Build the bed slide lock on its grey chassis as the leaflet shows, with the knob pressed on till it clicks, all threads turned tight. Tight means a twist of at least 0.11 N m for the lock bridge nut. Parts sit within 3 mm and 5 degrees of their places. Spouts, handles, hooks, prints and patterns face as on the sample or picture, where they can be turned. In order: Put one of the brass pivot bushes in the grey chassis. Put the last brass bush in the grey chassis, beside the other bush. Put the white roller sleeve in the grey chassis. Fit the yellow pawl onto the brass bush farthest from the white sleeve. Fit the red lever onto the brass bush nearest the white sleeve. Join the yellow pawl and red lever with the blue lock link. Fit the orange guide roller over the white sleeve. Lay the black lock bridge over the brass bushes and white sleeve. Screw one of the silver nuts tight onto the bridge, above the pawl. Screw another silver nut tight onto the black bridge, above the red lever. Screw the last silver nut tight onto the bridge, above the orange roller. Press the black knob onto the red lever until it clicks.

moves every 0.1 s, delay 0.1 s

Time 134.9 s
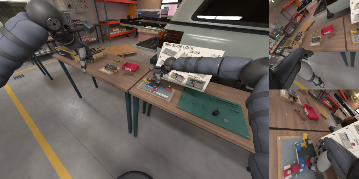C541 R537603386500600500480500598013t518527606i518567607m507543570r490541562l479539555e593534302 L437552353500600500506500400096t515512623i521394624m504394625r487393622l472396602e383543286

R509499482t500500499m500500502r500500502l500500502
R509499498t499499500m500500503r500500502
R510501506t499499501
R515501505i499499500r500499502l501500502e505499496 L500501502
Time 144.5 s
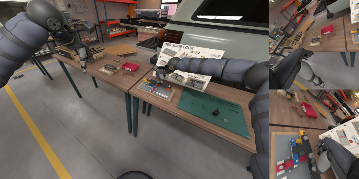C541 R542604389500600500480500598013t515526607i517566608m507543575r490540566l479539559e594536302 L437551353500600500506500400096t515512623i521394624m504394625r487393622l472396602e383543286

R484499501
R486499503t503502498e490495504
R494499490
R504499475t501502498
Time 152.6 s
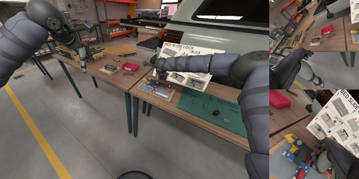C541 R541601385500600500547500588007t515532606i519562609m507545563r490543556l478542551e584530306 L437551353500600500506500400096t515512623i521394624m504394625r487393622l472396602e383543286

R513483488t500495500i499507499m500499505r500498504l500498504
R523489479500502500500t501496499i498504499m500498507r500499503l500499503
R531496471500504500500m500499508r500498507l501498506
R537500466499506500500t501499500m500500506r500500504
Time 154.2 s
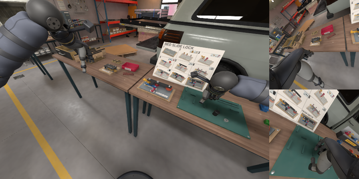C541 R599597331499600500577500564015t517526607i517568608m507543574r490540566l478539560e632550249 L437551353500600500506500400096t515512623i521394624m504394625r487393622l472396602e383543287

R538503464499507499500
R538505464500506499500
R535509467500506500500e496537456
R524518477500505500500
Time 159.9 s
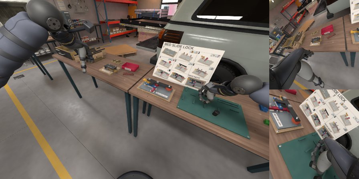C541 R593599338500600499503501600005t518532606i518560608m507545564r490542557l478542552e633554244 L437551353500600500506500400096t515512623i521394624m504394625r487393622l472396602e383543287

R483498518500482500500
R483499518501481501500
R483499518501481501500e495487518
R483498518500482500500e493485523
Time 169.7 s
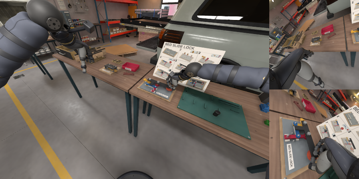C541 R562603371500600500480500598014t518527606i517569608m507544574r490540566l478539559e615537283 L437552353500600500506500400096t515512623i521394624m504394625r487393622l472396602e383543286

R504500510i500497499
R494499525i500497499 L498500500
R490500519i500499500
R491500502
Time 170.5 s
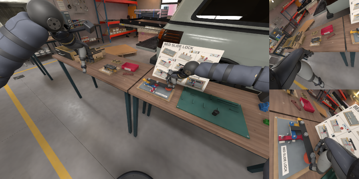C541 R558603376499600500480500598014t516526607i517566608m507544574r490540566l478539560e609536290 L437551353500600500506500400096t515512623i521394624m504394625r487393622l472396602e382543287

R495500490
R504500475t500502499
R509499481t499500500
R509499497
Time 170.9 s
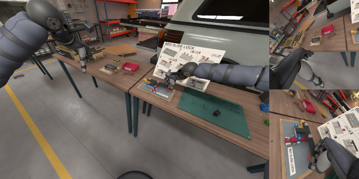C541 R557603370500600500480500598012t519528606i517567608m507544574r490540566l478539560e613536285 L437551353500600500506500400096t515512623i521394624m504394625r487393622l472396602e383543286

R510500506
R516501506 L500501502
R519501500
R515500497i500497499
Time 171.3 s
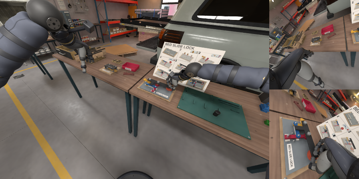C541 R562603371500600500480500598014t518528606i517569608m507544574r490540566l478539560e615537283 L438551353500600500506500400096t515512623i521394624m504394625r487393622l472396602e384543286

R504500510
R494499525 L497500499
R490500519
R491500502i500501500e494495505
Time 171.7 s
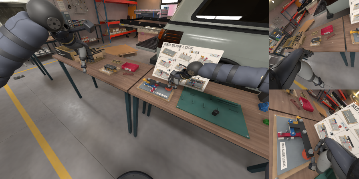C541 R562603377500600500480500598013t517526607i517566607m507544574r490540566l478539560e611538288 L437551353500600500506500400096t515512623i521394624m504394625r487393622l472396602e383543287

R489500493
R486499494
R488499498t504501499
hold
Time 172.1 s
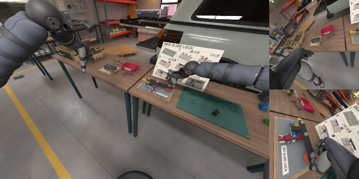C541 R558603375499600500480500598014t516526607i517567607m507544574r490540566l478539560e610536289 L437551353500600500506500400096t515512623i521394624m504394625r487393622l472396602e382543287

Rt502502499
Rt500502499
L501500500
R496500503t499503499
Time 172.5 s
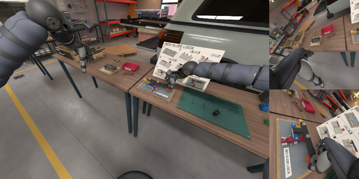C541 R557603375499600500480500598014t519526607i517567607m507544574r490540566l478539560e610536289 L437551353500600500506500400096t515512623i521394624m504394625r487393622l472396602e383543287

R492500504
R496500491t498503498
R504500475t498503499
R508499480t499500500
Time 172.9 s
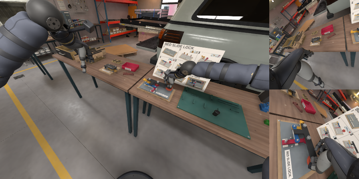C541 R556603373500600500480500598012t518529606i517567607m507544574r490540566l478539560e612536286 L437551353500600500506500400096t515512623i521394624m504394625r487393622l472396602e383543286

R509499496t500499501
R510500506t500498501i500499500
R515501506
R517501500i499498500e505499494
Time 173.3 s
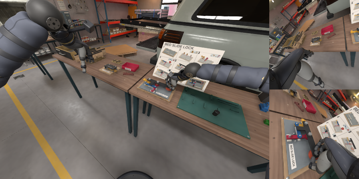C541 R560603371500600500480500598013t517528606i518568608m507544574r490540566l478539560e615537285 L437551353500600500506500400096t515512623i521394624m504394625r487393622l472396602e384543286

R515501496 L504498499
R506500508i500496500 L502499498
R495500525i500497499 L498500499
R490500521 L497501501
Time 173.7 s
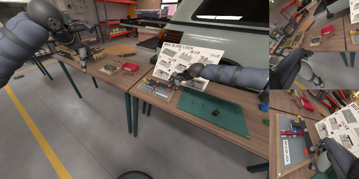C541 R563603372499600500480500598013t517527607i517567608m507544574r490540566l478539560e614537285 L438551353500600500506500400096t515512623i521394624m504394625r487393622l472396602e382543287

R491501503i500501500
R490499493i500501500
R486499493t504501500
R483499500
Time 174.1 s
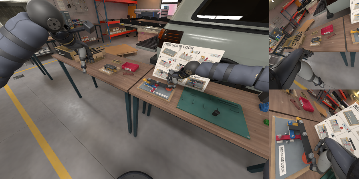C541 R559603376499600500480500598013t514527607i517566608m507544574r490540566l478539560e610537289 L437551353500600500506500400096t515512623i521394624m504394625r487393622l472396602e382543287

R484499504t504501499
R494500492t502503498e501495497
R504501475
R509499480t499500500
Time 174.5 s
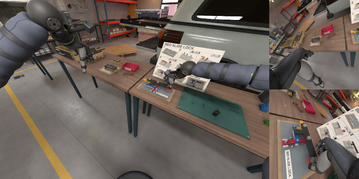C541 R556603372500600500480500598012t519528606i517566608m507544574r490540566l478539560e612535286 L437552353500600500506500400096t515512623i521394624m504394625r487393622l472396602e383543286

R509498496
R510500506
R515502506t499500500
R519502500i499499500 L502500501
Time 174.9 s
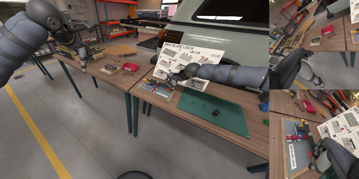C541 R559603371500600500480499598013t518527606i518568608m507544574r490540566l478539560e614536285 L437551353500600500506500400096t515512623i521394624m504394625r487393622l472396602e384543287

R516501496
R506500508e498508505
R494500525i500497499 L498500499
R490501520i500499500
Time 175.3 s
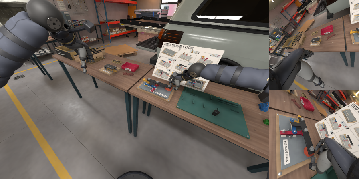C541 R563603374499600500480500598012t517528606i517567608m507544574r490540566l478539560e612538287 L437550353500600500506500400096t515512623i521394624m504394625r487393622l472396602e382543287

R491500504
R489499494i500501500
R486499494
R483498500t504501500
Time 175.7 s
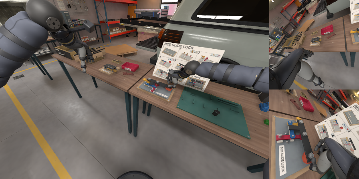C541 R559603376499600500480500598013t515527607i517566608m507544574r490540566l478539560e610538289 L437551353500600500506500400096t515512623i521394624m504394625r487393622l472396602e382543287

R485499504t504501499
R493499492
R504501476
R509499480t499500500
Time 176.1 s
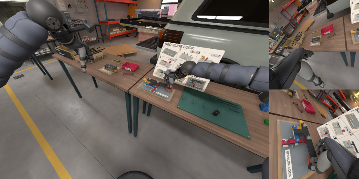C541 R556603372500600500480500598013t519527606i517567608m507544574r490540566l478539560e613538286 L437551353500600500506500400096t515512623i521394624m504394625r487393622l472396602e383543286

R509499496
R511500505 L500500500
R515502506t499500500e503498496
R519502500i499498500e505499494
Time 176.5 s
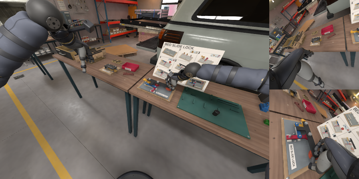C541 R559602371499600501479499598014t518527606i518568608m507544574r490540566l478539560e615538285 L438551353500600500506500400096t515512623i521394624m504394625r487393622l472396602e384543287

R519502497 L504499499
R509502509
R497501524i500496499
R489500520i500499499 L496501501
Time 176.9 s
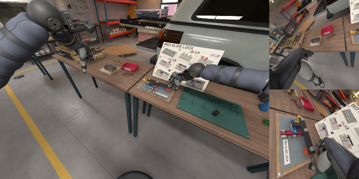C541 R563603374499600500480500598013t517527606i517566608m507544574r490540566l478539560e612539287 L437551353500600500506500400096t515512623i521394624m504394625r487393622l472396602e382544287

R489500504
R489499494i500501500
R486499495
R484499501t504502499 L498500500
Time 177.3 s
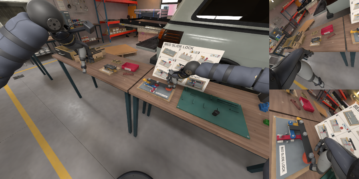C541 R559604376500600500480500598013t514526607i517566607m507544574r490540566l478539560e611539289 L437551353500600500506500400096t515512623i521394624m504394625r487393622l472396602e382544287

R483499504
R490500492t505503498e501495497
R502501477t502503498
R510500480t500500499 L503499500
